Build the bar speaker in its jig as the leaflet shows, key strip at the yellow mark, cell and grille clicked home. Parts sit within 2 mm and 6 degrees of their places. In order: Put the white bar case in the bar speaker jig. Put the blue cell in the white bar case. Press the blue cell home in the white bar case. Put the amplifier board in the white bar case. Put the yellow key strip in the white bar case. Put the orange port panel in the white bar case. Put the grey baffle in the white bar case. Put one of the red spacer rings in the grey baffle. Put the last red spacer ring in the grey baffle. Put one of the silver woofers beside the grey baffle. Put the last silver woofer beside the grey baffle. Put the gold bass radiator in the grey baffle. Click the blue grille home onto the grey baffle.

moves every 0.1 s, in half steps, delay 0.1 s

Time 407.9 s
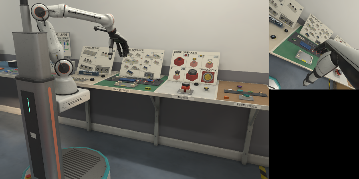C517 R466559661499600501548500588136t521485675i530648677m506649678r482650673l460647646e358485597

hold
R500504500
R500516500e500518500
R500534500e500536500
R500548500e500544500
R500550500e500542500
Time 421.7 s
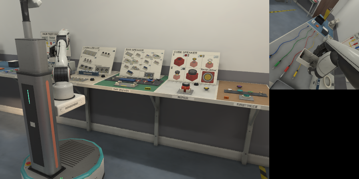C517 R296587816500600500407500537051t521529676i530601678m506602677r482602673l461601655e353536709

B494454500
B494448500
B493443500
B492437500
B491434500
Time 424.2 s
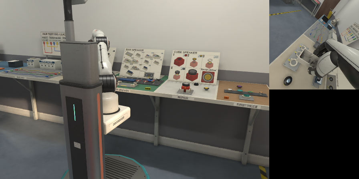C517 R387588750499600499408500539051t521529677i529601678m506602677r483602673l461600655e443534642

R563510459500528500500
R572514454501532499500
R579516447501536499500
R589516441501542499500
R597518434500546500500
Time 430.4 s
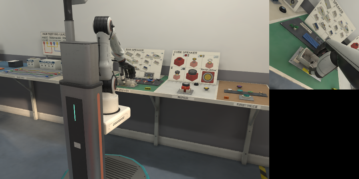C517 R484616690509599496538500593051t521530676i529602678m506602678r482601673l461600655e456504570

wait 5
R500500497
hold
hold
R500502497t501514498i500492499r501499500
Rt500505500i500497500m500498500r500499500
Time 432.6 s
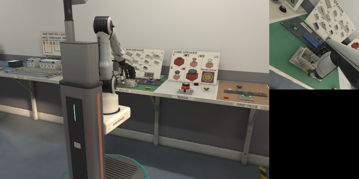C517 R483617690509599496538501592072t521520677i530613678m505613678r482614673l462616655e456504570

R501482499
R501466499
R503454497500502503500
R506452497503500506500
R507456496505500509500
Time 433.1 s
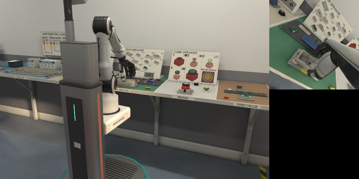C517 R484609690508600496539501592072t521520677i530613678m505613678r482614673l462616655e455504567

R507466496505500512500
R507480496504500510500
R506492497503500506500
hold
hold
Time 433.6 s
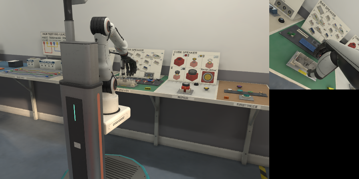C517 R484603689500600500538500592072t521520677i530613678m505613678r482614673l462616655e453505562

hold
Rt500499500i500502500m500499500
Rt500492501i498510501m500486496r501491498l500498500
Rt500479501i495520501m501463473r501468484l503476497
Rt500472500i493528499m503454446r503445450l508448476
Rt500476498i494524496m503467440r503457437l508444446
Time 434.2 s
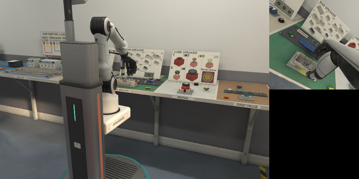C517 R484603689500600500538500592080t521505678i526630680m506584660r483589662l464600654e453505562

Rt500485497m502487459r502480443l504468437
Rm500499484r501498471
Rm500500494l500501483
Ri500506498r500500497l500501496
Rl501500498
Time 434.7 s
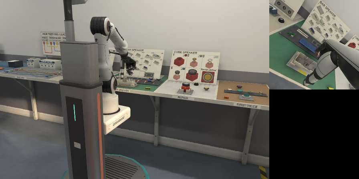C517 R484603689501600500538500592097t521485675i522642678m508562607r486557595l469555587e453505562

Rr500500499
Rl501500499
hold
Rt500503501i500499500
R508498503500496500500t500512502i500494501
R519500507500486500500t500517501i500490500
R529502511500478500500t500514501i500493499
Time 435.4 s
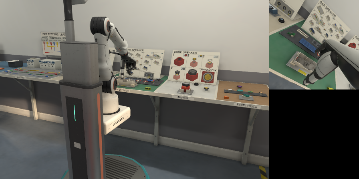C517 R485603690501600500537500593091t521489676i522638679m508562606r486557594l470555585e453505563

R536502513500474500500t500510500
R540500515500472500500t500511500i500494499
R542500516500472500500t500511500i500489500
R543502518501470501500t500510500i500489500
R547502519501464501500t500503500i500495500
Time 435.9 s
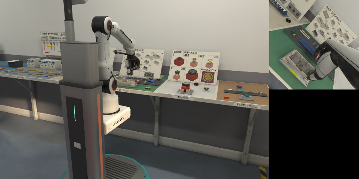C517 R494604694500600500513500599062t521510677i522626678m508562606r486557594l470555585e455504572

R551502521500462500500t500502500i500496500
R555502523501460499500t500499500i500499500
R564502526503452500500t500505500i500493500m500500497r500500498l500500498
R573502531501446501500t500502500i500498500m500500499r500501500l500500499
R579504534501442501500t500506500i500494500m500500499r500500499l500500499
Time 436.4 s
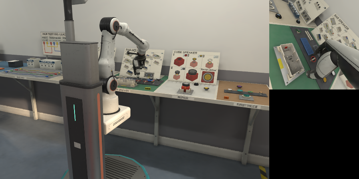C517 R508604700500600501475499597054t521515677i522618678m509562605r486557593l470555585e466505589

R578504535500440500500t500499500i500502500m500500501r500500501l500500501
R575504532499444501500m500500501
R569504529499448501500
R564504526499452501500l501500500
R554502524499458501500
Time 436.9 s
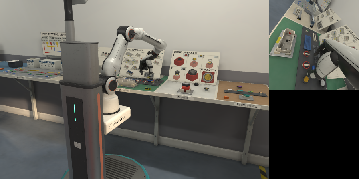C517 R528604710499600502429498571052t521517677i522617678m508562605r486557593l469555585e490519613

R551502524499460499500
R544502519499466499500
R533504513497474500500
R519502507497484500500
R507500502
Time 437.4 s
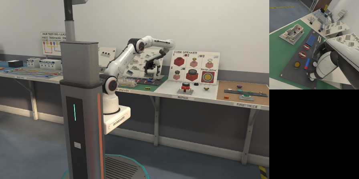C517 R541605716497600502409497542052t521516677i522617678m508562605r486557594l470555585e505540629

hold
hold
hold
hold
hold
